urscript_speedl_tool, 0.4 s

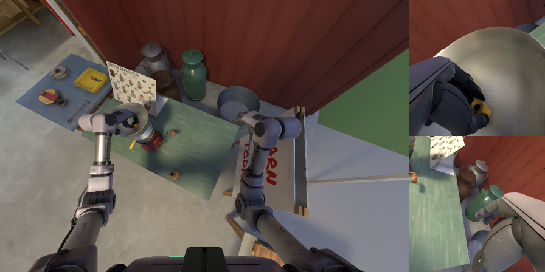R 189 592 264, 0 100 0, -50 0 87, 96, tips 15 -12 123, 26 105 124, 5 106 125, -16 106 122, -40 102 103. L -401 701 348, 2 100 1, -42 1 -91, 15, tips 15 -30 124, 22 -61 125, 5 -60 125, -12 -43 56, -28 -41 51. Base. Head 0 69. Camera 987, 0 93 36, 100 0 0

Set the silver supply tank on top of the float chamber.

speedl(in_tool([0.000, 0.000, 0.000, 0.00, 0.00, 0.00]), a=5) # right
rq_move(0) # right
set_thumb([0.000, 0.000, 0.000]) # right
set_index([0.000, 0.000, 0.000]) # right
set_middle([0.000, 0.000, 0.000]) # right
set_ring([0.000, 0.000, 0.000]) # right
set_little([0.000, 0.000, 0.000]) # right
speedl(in_tool([0.000, 0.000, 0.003, 0.00, 0.00, 0.00]), a=5) # left
rq_move(208) # left
set_thumb([-0.008, 0.071, 0.027]) # left
set_index([0.002, -0.037, 0.013]) # left
set_middle([0.000, -0.036, 0.016]) # left
set_ring([0.000, 0.000, 0.000]) # left
set_little([0.000, 0.000, 0.000]) # left
set_base([0.000, 0.000, 0.000])
set_head([0.00, 0.00])
